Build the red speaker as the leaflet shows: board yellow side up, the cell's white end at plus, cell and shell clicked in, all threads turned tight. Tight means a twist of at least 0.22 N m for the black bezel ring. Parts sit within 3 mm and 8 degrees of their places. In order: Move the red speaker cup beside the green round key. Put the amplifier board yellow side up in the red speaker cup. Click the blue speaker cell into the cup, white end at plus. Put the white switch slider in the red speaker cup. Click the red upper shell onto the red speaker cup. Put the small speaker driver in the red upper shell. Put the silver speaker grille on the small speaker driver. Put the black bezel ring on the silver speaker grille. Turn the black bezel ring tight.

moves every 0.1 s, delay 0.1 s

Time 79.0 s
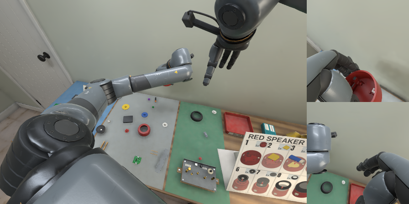C548 R545558335500600500559500581096t517487622i529606623m506607625r482607621e596523255 L516618402510599510572500430069t517499624i527413625m506413624r486457557e450581337

L494554478500515500500
L495555477500515500500e475514486
L495555477500514500500e478512487
L495554477500513500500e481512486
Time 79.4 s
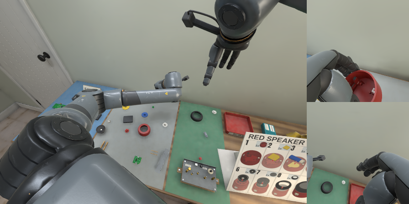C548 R545558335500600500559500581096t517487622i529606623m506607625r482607621e596523255 L514641392511599508555501417069t517499624i527413625m506413624r486457557e440588331

L495550478500511500500e485512487
L495543481500508500500
L497533487500505500500
L499523494500503499500
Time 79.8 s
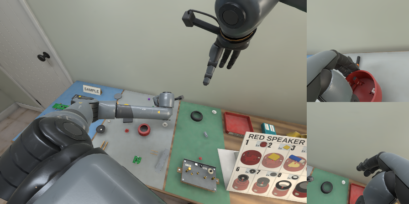C548 R545557335500600500559500581096t517487622i529606623m506607625r482607621e596522255 L511661384512599506542501409069t517499624i527413625m506413624r486457557e434593326

L499514498
L500509499
L500505500
L500502500
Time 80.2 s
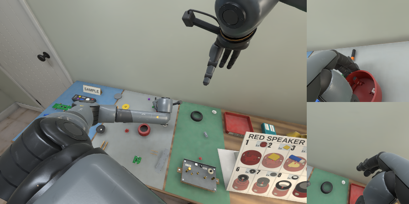C548 R545557335500600500559500581096t517487622i529606623m506607625r482607621e596522255 L511667383513599506541501409069t517499624i527413625m506413624r486457557e434596324

L500500500
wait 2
Rm500499500
Rm500485500r501492501
Rm500453486r503463497
Ri500499500m500444466r505437472
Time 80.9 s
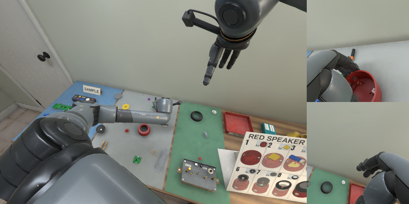C548 R545557335500600500559500581096t517487622i529606623m506599625r482602622e596522255 L511667383513599506541501409069t517499624i527413625m506413624r486457557e434596324

Rm500455454r504444451
Rm500480463r502470454
Rm500494481r500493473
Rr500498491
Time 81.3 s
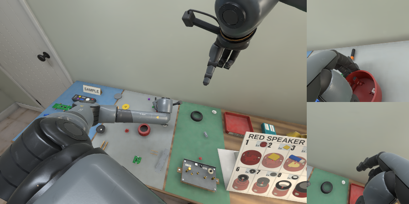C548 R545557335500600500559500581071t517487622i529605624m506545579r487540575e596522255 L511667383513599506541501409069t517499624i527413625m506413624r486457557e434596324

Rr500500494
Rm500500499 Lt501494501i500504500m500504500
Lt500499500i500501500m500501500
Lt500501500i500499500m500499500
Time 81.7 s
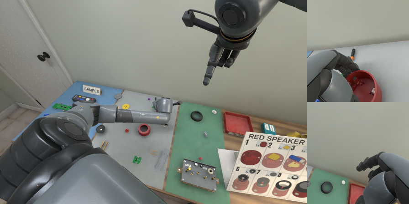C548 R545557335500600500559500581071t517487622i529605624m506544575r487540567e596522255 L511667383513599506541501409071t517501624i527413625m506413624r486457557e434596324

Lt500501500i500498500m500498500
Lt500502500i500497500m500497500
Lt500502500i500497500m500497500
Lt500508499i501490500m500490500r500501504
Lm500490500r500502506
Lt500505499i501493500r500503507
Lt501500500r500501505
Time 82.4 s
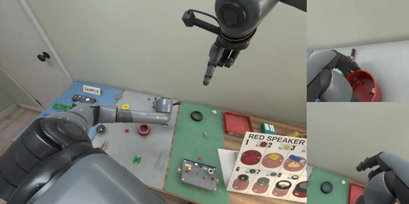C548 R545557335500600500559500581071t517487622i529605624m506544575r487540567e596522255 L511667383513599506541501409088t517508623i528403625m506403625r487459560e434596324

Lt500498501i500499500r500500504
Lt500497501
Lr500500502
hold
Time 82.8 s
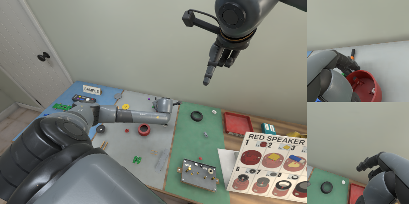C548 R545557335500600500559500581071t517487622i529605624m506544575r487540567e596522255 L511667383513599506541501409090t517508624i528400625m506400624r487460566e434596324

L500499500
L500498500
L500493500
L499487500
L496480501500502501500
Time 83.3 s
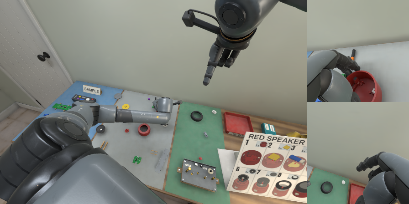C548 R545557335500600500559500581071t517487622i529605624m506544575r487540567e596522255 L511666383513599506541501409089t517506624i528400625m506400624r487460566e434596324

L491473504500505501500e484483505
L481471510499509501500e475475505
L470473515499515502500e465467502
L460479520500520503500e460461498
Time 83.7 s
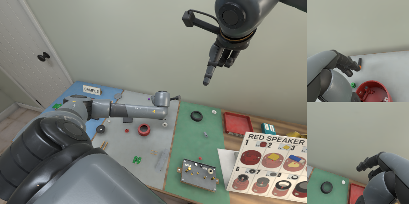C548 R545557335500600500559500581071t517487622i529605624m506544575r487540567e596522255 L507656385512599505534501406089t517506624i528400625m506400624r487460566e427589326

L453486524500523503500e461459494
L450492525500525503500e465457492
L449495526500526503500
L449496526500527503500
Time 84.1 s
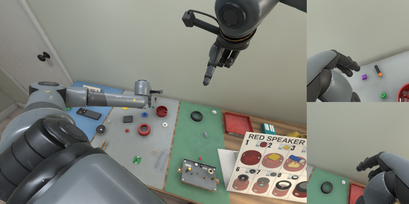C548 R545557335500600500559500581071t517487622i529605624m506544575r487540567e596523255 L488649395508600502501502400089t517506624i528400625m506400624r487460566e411572324

L449496526500527503500
L454496524501524503500
L462496521501520502500
L467497517500517502500e506477508
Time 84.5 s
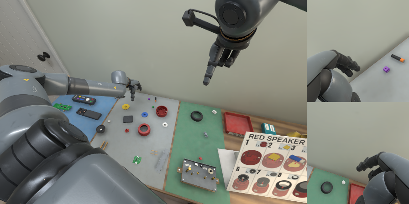C548 R545557335500600500559500581071t517487622i529605624m506544575r487540567e596522255 L467647406503600500463501407089t517506624i528400625m506400624r487460566e405557322

L473497515501514502500
L479497512501511502500
L488500505500507502500
hold
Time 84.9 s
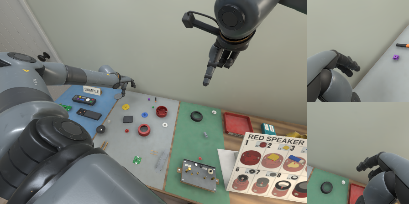C548 R545558335500600500559500581071t517487622i529605624m506544575r487540567e596523255 L455647413501600501444501417089t517506624i528400625m506400624r487460566e408551325

L499500500
hold
hold
hold
hold
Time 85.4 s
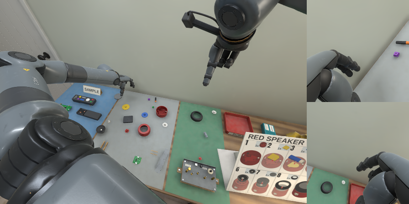C548 R545558335500600500559500581071t517487622i529605624m506544575r487540567e596523255 L453647413500600501442500419089t517506624i528400625m506400624r487460566e408551325

hold
R498502500500500501500 L500500499
R494505500500499504500
R488510501500499507500
R481515501501499511500e502508501
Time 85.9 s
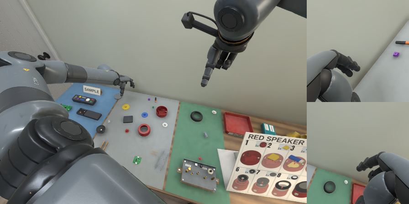C548 R543559335496600500558502581071t517487622i529605624m506544575r487540567e596524256 L454647413500600501442500419089t517506624i528400625m506400624r487460566e408551325

R475519500501499515500e503509500
R470521498500499519500e504513501
R463523496499500523500e504516502
R457523493497501527500e504518502
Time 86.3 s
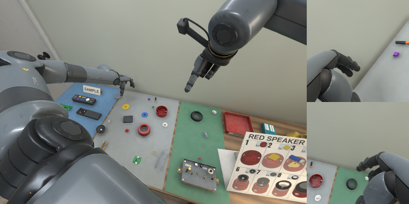C548 R530567335473596501555515582071t517487622i529605624m506544575r487540567e597528256 L454646413500600501442500419089t517506624i528400625m506400624r487460566e408550325

R453521490496503532500e505521501
R450517488494505536500e506524500
R448511485491507539500e504527501
R448505483487510542500e504528500
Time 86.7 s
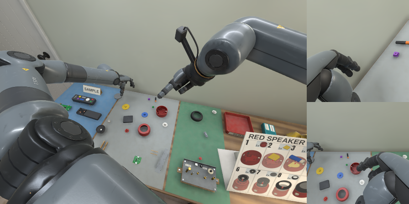C548 R508575331431573498545545577071t517487622i529605624m506544575r487540567e599536257 L454646413500600501442500419089t517506624i528400625m506400624r487460566e408550325

R450497483484513545500e505529498
R455490485480515547500e504531498
R463484489476517549500e504535496 Le500498502
R474480494472520550500e504537493
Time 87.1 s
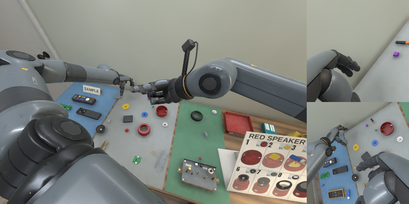C548 R486570325401514504514583554071t517487622i529605624m506544575r487540567e600547257 L454645413500600501442500419089t517506624i528400625m506400624r487460566e408550325

R485479500468521551500e502536492
R495483507464522551500e499538492
R506488516460524552500e497540491
R515499526455526553500
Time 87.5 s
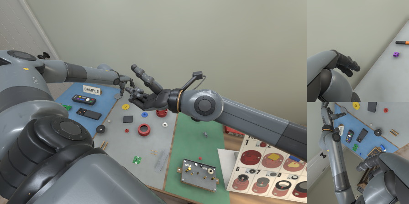C548 R481561328422455544457589514071t517487622i529605624m506544575r487540567e601563254 L453646413500600501442500419089t517506624i528400625m506400624r487460566e408550325

R522516535451526551500
R523532537451525547500e482544494
R521549533452524541500e479541494
R516563524452523535500e477537494
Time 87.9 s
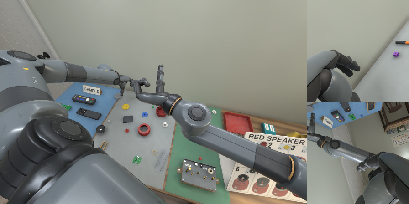C548 R492570344482470594407538494071t517487622i529605624m506544575r487540567e596580252 L453646413500600501442500419089t517506624i528400625m506400624r487460566e408550325

R509573513452521530500e476534493
R502578500452519526500e476531493
R495578487453517523500e476528492
R488574476455515519500e477525492
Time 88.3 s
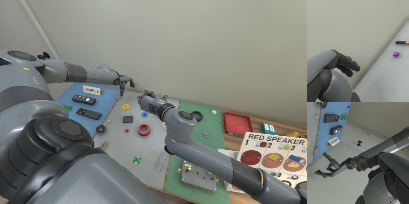C548 R496604348511538592401495514071t517487622i529605624m506544575r487540567e586595249 L453646413500600501442500419089t517506624i528400625m506400624r487460566e408550325

R483567467458513515500e477522493
R480558461461510512500e478519493
R478547458464508510500e480516493
R477538458468506509500e482513493
